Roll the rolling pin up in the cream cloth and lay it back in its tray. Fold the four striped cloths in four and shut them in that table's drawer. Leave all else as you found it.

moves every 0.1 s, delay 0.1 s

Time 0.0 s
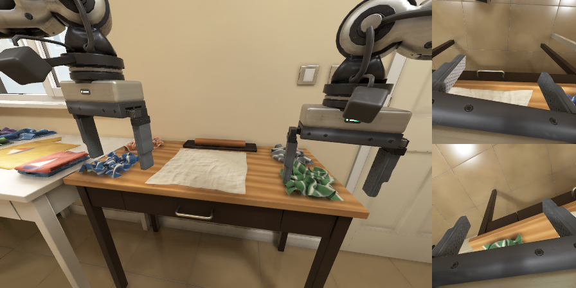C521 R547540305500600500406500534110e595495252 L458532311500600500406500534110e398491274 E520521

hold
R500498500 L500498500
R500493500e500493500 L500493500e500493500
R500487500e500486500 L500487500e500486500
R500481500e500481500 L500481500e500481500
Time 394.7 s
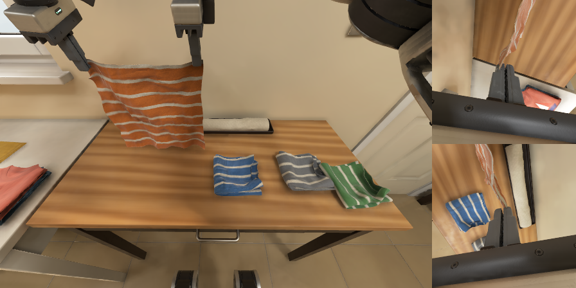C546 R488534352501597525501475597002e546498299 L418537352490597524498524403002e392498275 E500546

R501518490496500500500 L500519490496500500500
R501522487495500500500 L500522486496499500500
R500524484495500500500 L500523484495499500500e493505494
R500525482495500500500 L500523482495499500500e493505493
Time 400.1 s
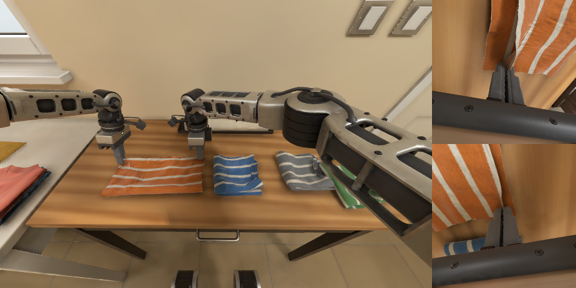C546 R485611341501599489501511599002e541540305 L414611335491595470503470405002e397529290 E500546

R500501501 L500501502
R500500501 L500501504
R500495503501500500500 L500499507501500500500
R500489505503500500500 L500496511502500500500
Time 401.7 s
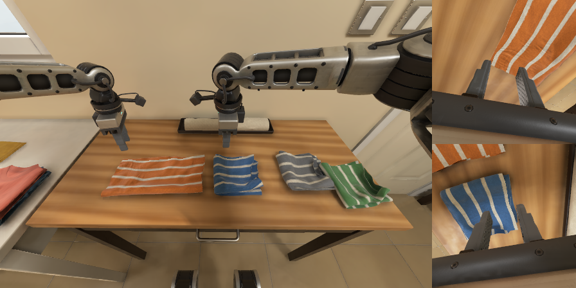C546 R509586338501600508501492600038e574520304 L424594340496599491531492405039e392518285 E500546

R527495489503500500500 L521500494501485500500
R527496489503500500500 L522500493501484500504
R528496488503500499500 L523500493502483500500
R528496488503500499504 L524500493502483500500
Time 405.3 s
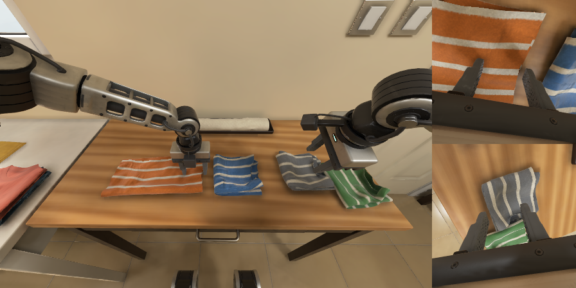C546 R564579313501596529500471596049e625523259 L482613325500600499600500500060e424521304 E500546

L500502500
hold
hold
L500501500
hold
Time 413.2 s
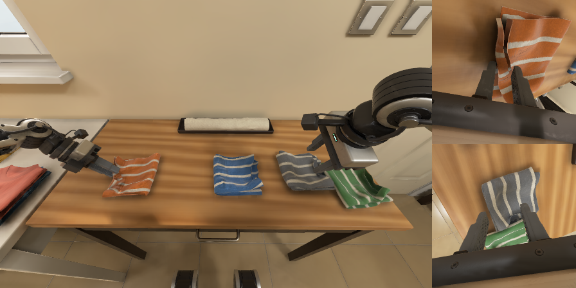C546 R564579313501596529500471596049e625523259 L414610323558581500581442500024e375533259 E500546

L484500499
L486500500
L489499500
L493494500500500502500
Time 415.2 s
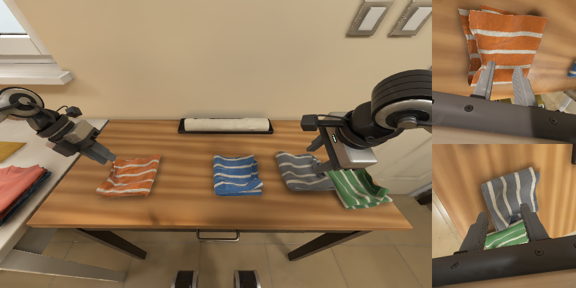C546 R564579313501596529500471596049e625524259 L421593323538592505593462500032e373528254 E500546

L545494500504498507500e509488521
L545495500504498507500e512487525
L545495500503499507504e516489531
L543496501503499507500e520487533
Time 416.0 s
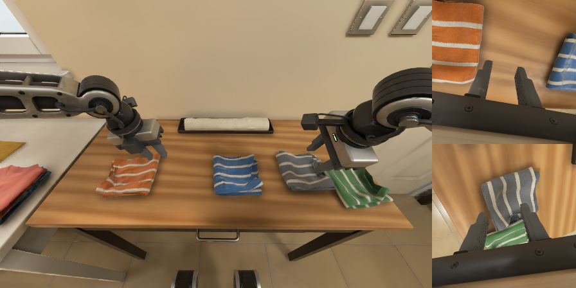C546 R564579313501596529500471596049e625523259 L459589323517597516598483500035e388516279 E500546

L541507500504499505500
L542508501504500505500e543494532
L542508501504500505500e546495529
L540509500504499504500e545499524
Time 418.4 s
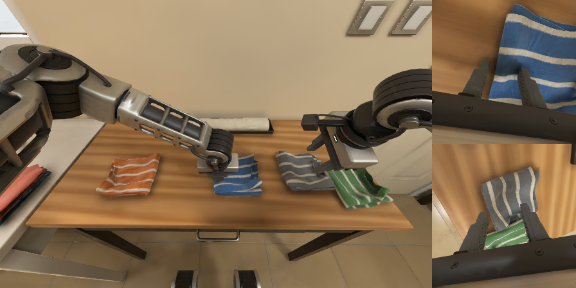C546 R564579313501595530500470595049e625523259 L502614324500596529600500500044e438526307 E500546

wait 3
L500501500
hold
L501501500500500500492
L502501500
L503501500500500500493
L503500500
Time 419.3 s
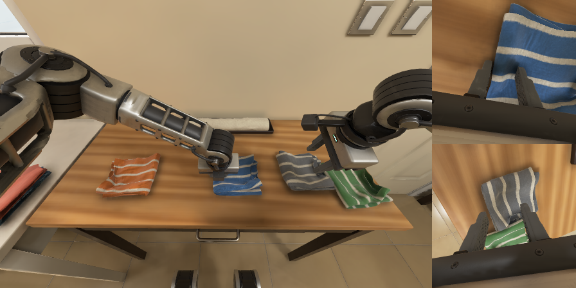C546 R564579313501595530500470595049e625523259 L502614324500596529600500500029e439526307 E500546

L503501500500500500493
L504501501
L504501501500500500493
L503502500
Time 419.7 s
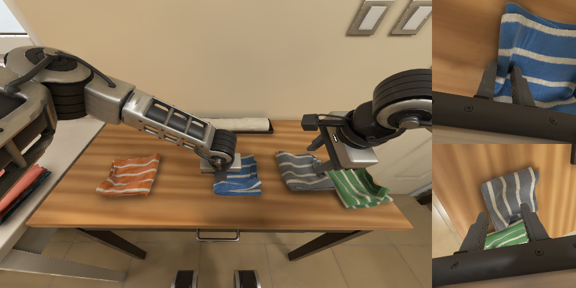C546 R564579313501595530500470595049e625523259 L504614324500596529600500500016e440526307 E500546

L503502500500500500493
L504502500
L504503500500500500494
L504503500500500500494
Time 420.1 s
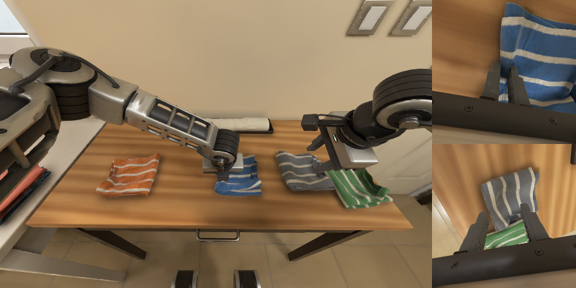C546 R564579313501595530500470595049e625523259 L505614324500596529600500500008e441526307 E500546

L503503500
L502502500
hold
hold
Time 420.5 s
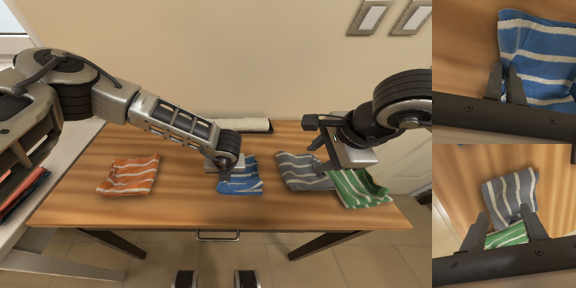C546 R564579313501595530500470595049e625524259 L506614324500596529600500500008e442527307 E500546

L500503500
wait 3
L502497500
L503491500
L505485501
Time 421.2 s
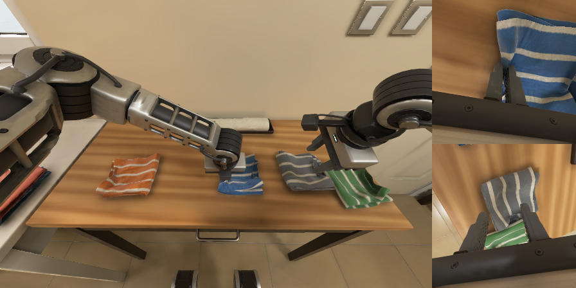C546 R564579313501595530500470595049e625523259 L507612324500596529600500500006e442526307 E500546

L505480501
L505477500
L505475500500500500495
L503474500
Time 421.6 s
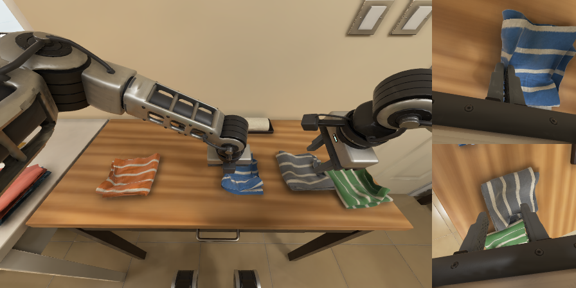C546 R564579313501595530500470595049e625523259 L509603324500596529600500500004e443522307 E500546

L502473500
L500470500
L497467501e493478495
L493465501
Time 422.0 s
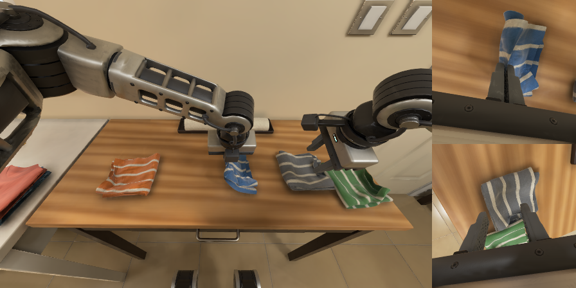C546 R564579313501595530500470595049e625523259 L509590324500596529600500500003e441515306 E500546

L490464501
L488469501
L486475501
L482484502
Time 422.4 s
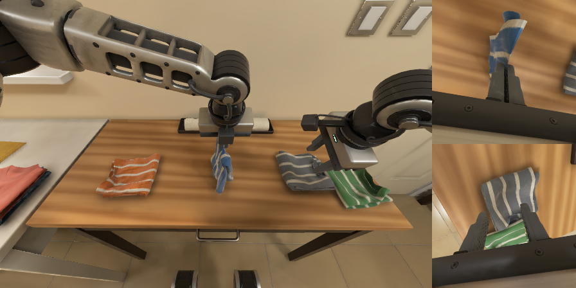C546 R564579313501595530500470595049e625524259 L505576324500596529600500500003e435507303 E500546

L476490503
L468493503
L461494503
L456495503
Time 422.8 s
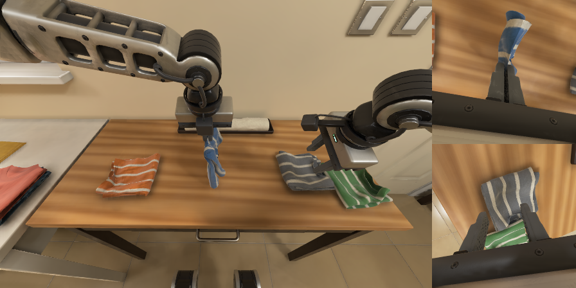C546 R564579313501595530500470595049e625524259 L490571326500596529600500500003e420505298 E500546

L453495503
L452496504e458502477
L452496504e461503475
L456497503e465506475
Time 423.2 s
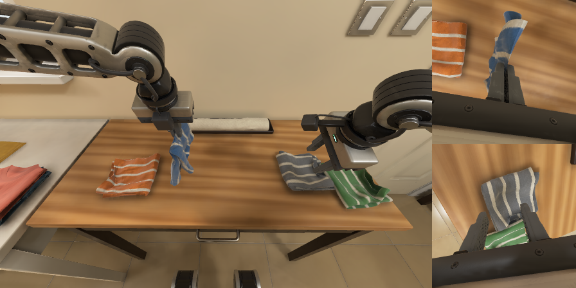C546 R564579313501595530500470595049e625524259 L469569327501596529600499500003e401506288 E500546

L460498503e471507476
L468498502
L476498501
L487499501
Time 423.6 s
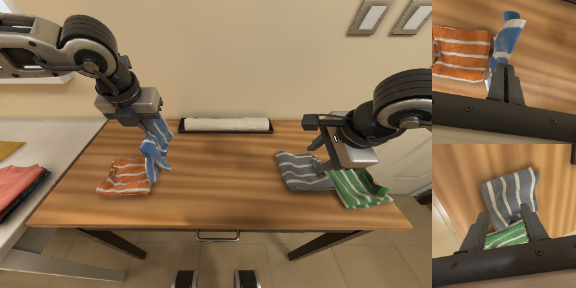C546 R564579313501595530500470595049e625523259 L456568328501596529600499500003e392508280 E500546

hold
hold
hold
hold
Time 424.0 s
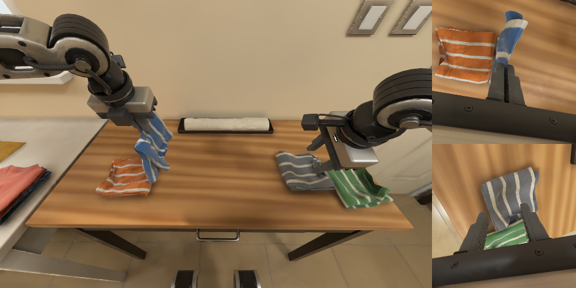C546 R564579313501595530500470595049e625523259 L453568328500596529600500500003e390509278 E500546

hold
hold
hold
hold
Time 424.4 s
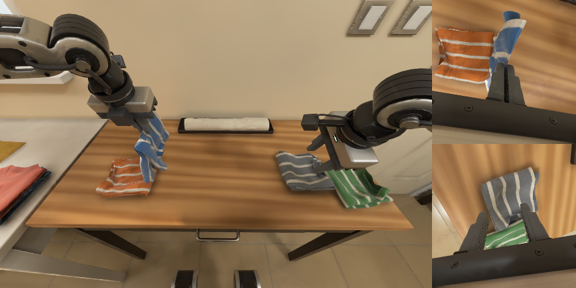C546 R564579313501595530500470595049e625523259 L453568328500596529600500500003e390509278 E500546

hold
hold
B495500500
B484500500
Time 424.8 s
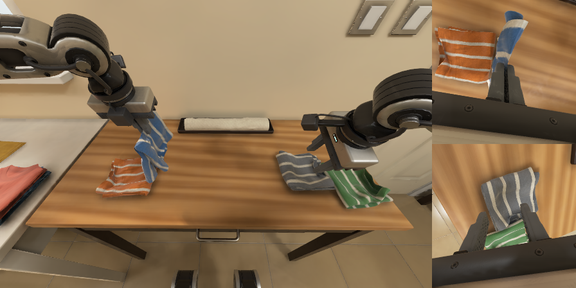C546 R564579313501595530500470595049e625523258 L453568328500596529600500500003e390509278 E500546

B471500500
L500498498 B460500500
B450500500
B443500500
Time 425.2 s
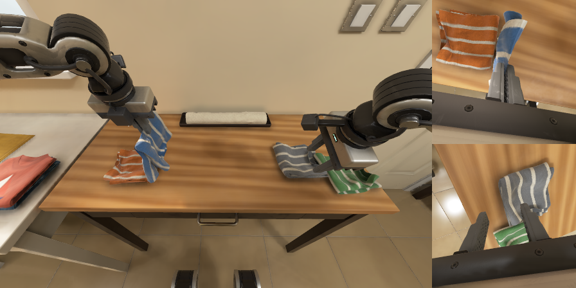C546 R564579313501595530500470595049e625523262 L453568328500596529600500500003e390509281 E500546

B439500501
B438500501
B440500500
B444500500
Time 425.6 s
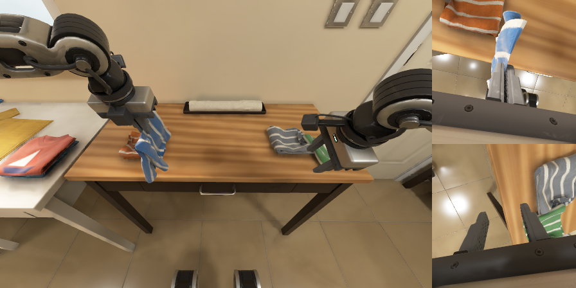C546 R564579313501595530500470595049e625523262 L454568328500596529600500500003e390509282 E500546

B451500500
B460500500
B472500500
B484500500
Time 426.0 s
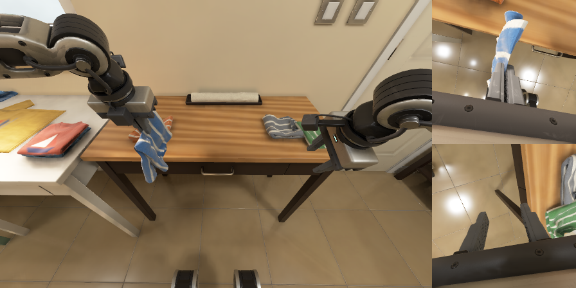C546 R564579313501595530500470595049e625524261 L453568328500596529600500500003e390509280 E500546

hold
hold
hold
hold
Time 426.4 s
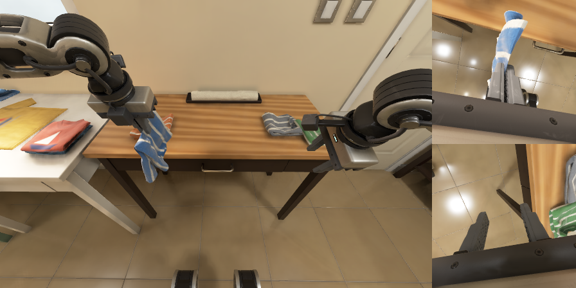C546 R564579313501595530500470595049e625523259 L453568328500596529600500500003e390509278 E500546

hold
hold
hold
hold
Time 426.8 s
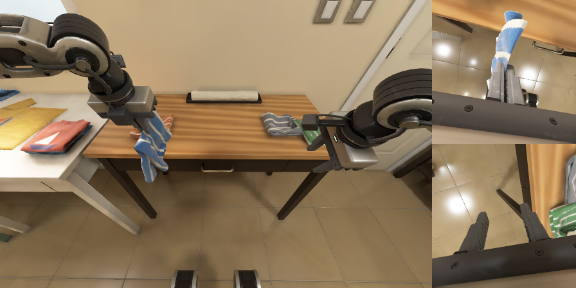C546 R564579313501595530500470595049e625523259 L453568328500596529600500500003e390509278 E500546

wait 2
R491506501502500500500
R480513502505500500497
R472518502507500500500
R467522502509500500500
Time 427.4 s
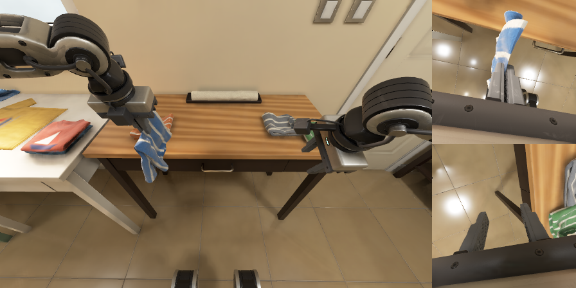C546 R560582313501594534500466594045e624524263 L453568328500596529600500500003e390509278 E500546

R463524503510500500500
R461525503510499501496
R460527503510499501500e465517543
R461527503511500501500e458521542 Le500500500
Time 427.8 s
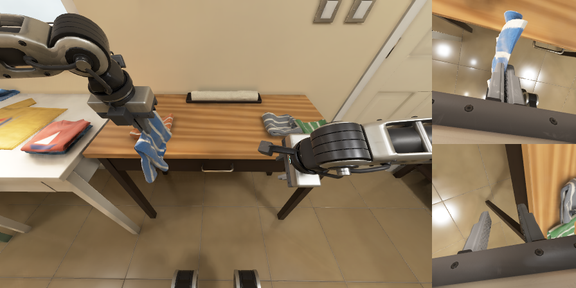C546 R542594314501588548500452588042e609530285 L453568328500596529600500500003e390509278 E500546

R463526503510500500500
R466526503509500500497
R470526506509500501500
R472526510509500501500
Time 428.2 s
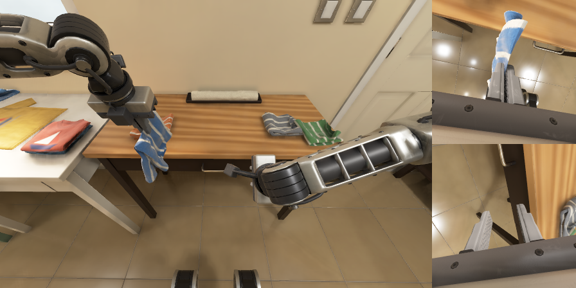C546 R527604316501581559500441581039e595538296 L453568328500596529600500500003e390509278 E500546

R473527516508500500500
R473528521508500500500
R474528524507499500500e468517506
R476528526507499500496e464507508
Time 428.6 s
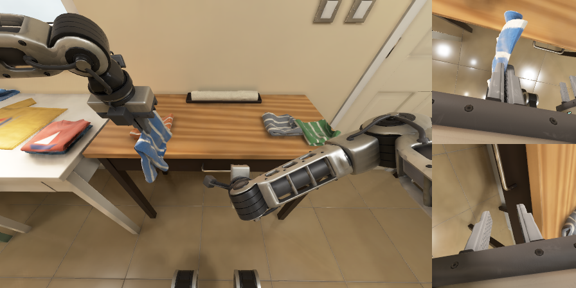C546 R515616322501572569501431572039e580550301 L453568328500596529600500500003e390509278 E500546

R479525527507500500500e461499509
R481522525506500500500e463497507
R485518520504500500500e471500503
R489514514503500500500e479502501
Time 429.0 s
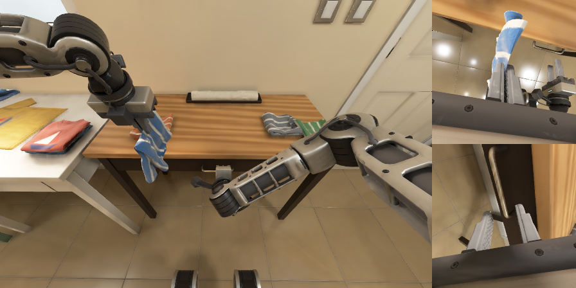C546 R505628334501564576500424564035e563552304 L453568328500596529600500500003e390509278 E500546

R494507507e489501500
Re497500500
hold
hold
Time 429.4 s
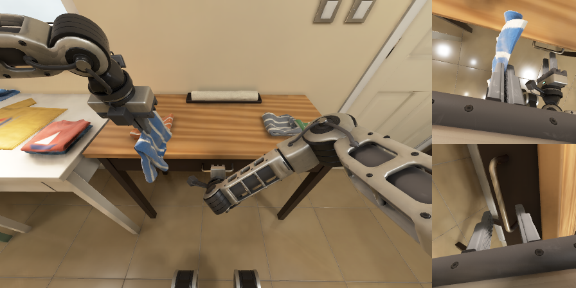C546 R502632338501562578500422562035e557552304 L453568328500596529600500500003e390509278 E500546

R500500500
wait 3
R500504503
R500507507
R500510510e495503499
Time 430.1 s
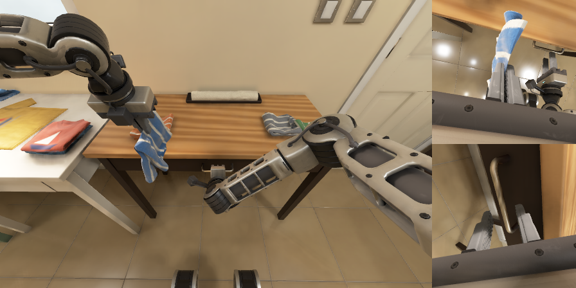C546 R502633339501562578500422562035e557553304 L453568328500596529600500500003e390509278 E500546

R500511511e495503499
R500512511e494503499
R500512511e494504499
R500510509e495503499
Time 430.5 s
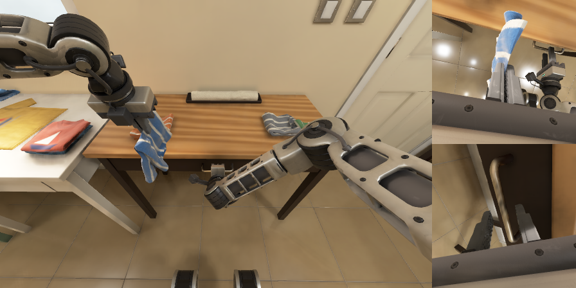C546 R502638344501562578500422562035e555554304 L453568328500596529600500500003e390509278 E500546

R500507507
R500503504
hold
hold
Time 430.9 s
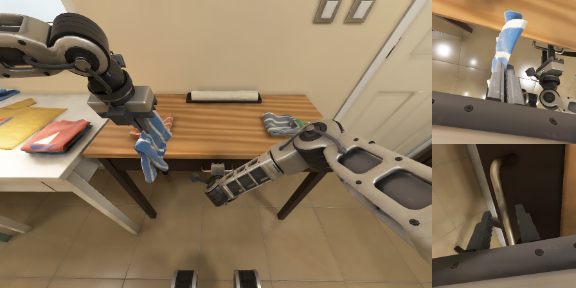C546 R502640346501562578500422562035e553555303 L453568328500596529600500500003e390509278 E500546

R500500500501500500488
hold
hold
hold
R500500500499500500489
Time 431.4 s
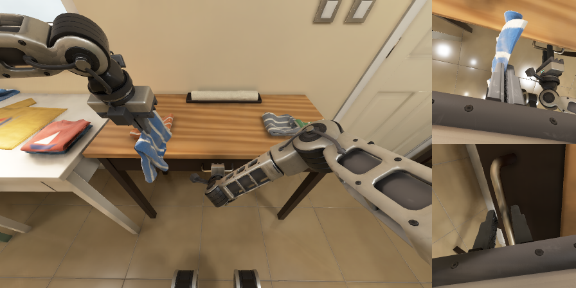C546 R502640346501562579500421562023e553556303 L453568328500596529600500500003e390509278 E500546

hold
R500502498499500500487
hold
hold
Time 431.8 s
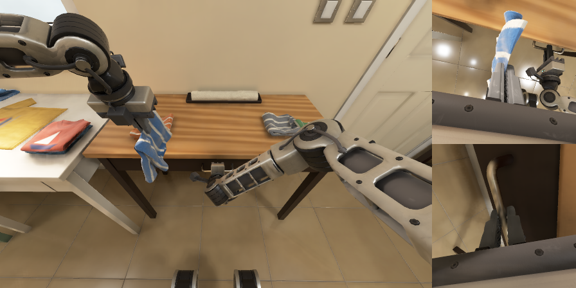C546 R502639347501562579500421562011e553555303 L453568328500596529600500500003e390509278 E500546

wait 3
R500503495
R500503492498500500500
R500502488497500500500
R500502483496500500500
R500502480496500500500
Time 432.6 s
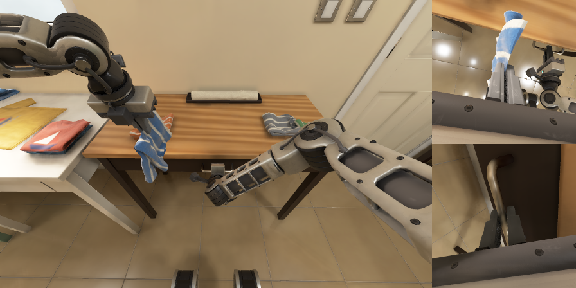C546 R502639345501563578500422563011e554555303 L454568328500596529600500500003e390509278 E500546

R500502478495499500500
R500502477495500500500
R500501479496500500500
R500501480496500500500
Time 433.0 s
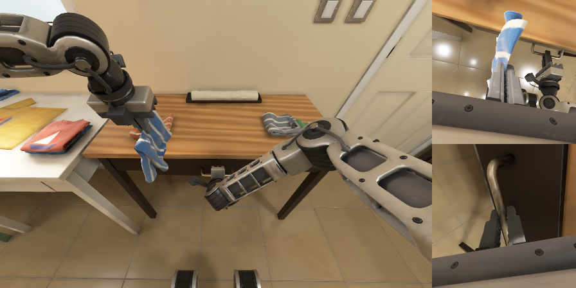C546 R502639340501566575500425566011e555555303 L453568328500596529600500500003e390509278 E500546

R500501482496500500500
R501501484496500500500
R501501486
hold
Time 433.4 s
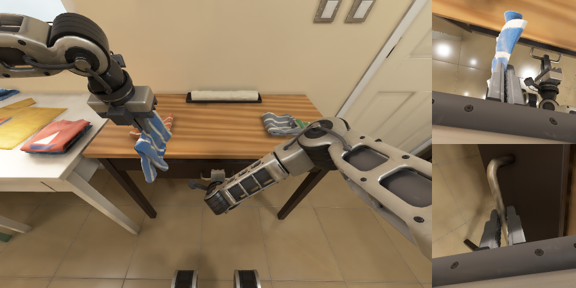C546 R502640336501568573500427568011e555554303 L453568328500596529600500500003e390509278 E500546

R501501491498500500500
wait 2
R501501487497500500500
R501501482495500500500
R501501477494500500500
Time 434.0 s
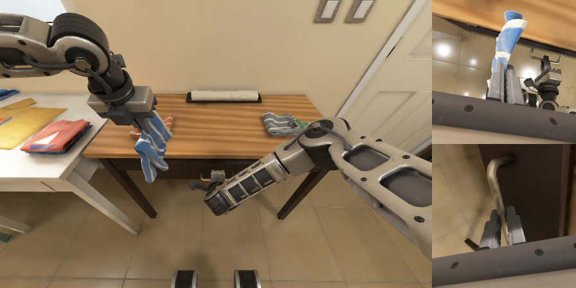C546 R502640334501570572500428570011e556554303 L454568328500596529600500500003e390509278 E500546

R501501475493500500500
R501501472492500500500
R501502471492500500500e501499500
R501502470492500500500e500499500
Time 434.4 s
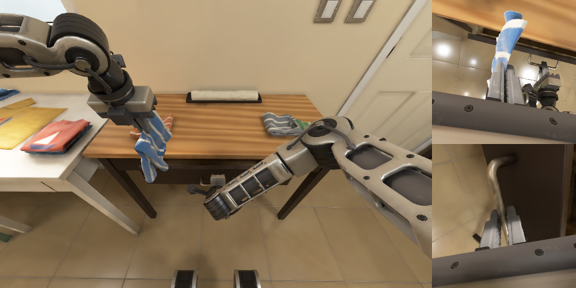C546 R502640327501575566500434575011e557554303 L454568328500596529600500500003e390509278 E500546

R501502469491500500500e501499500
R501502469491500500500
R501502470492500500500
R501502470492500500500
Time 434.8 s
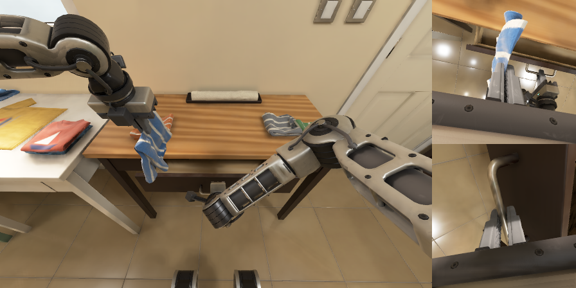C546 R502640318500581559500441581011e557553304 L453568328500596529600500500003e390509278 E500546

R501502471491500500500
R501503472491500500500
R501503471491500500500
R501503470491500500500
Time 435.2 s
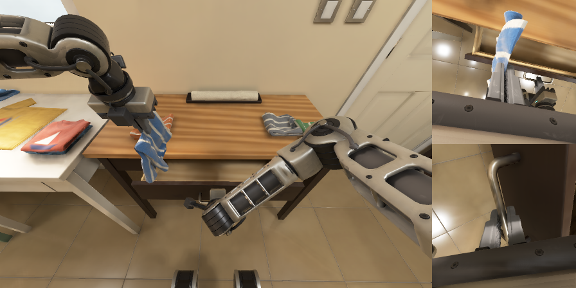C546 R502640310501586552500448586011e558554303 L453568328500596529600500500003e390509278 E500546

R501503470491500500500
R501503471491500500500
R501503472491500500500
R501503473492500500500
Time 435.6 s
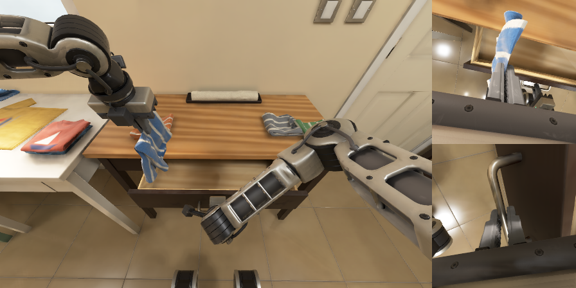C546 R502640300501590543500457590011e558555303 L453568328500596529600500500003e390509278 E500546

R501503473492500500500
R501504473492500500500e499504499
R501504473492500500500e499504499
R501504473492500500500e499504499
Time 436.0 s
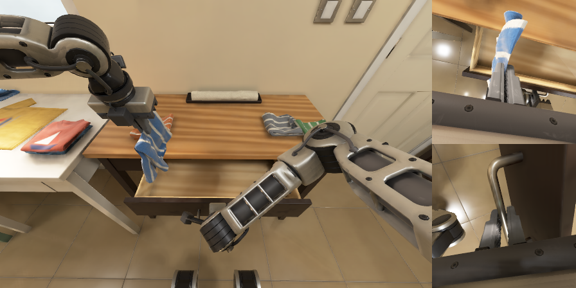C546 R501640293501593537500463593011e558556303 L453568328500596529600500500003e390509278 E500546

R501504474493500500500
R501504474493500500500
R501504476493500500500
R502504479493500500500
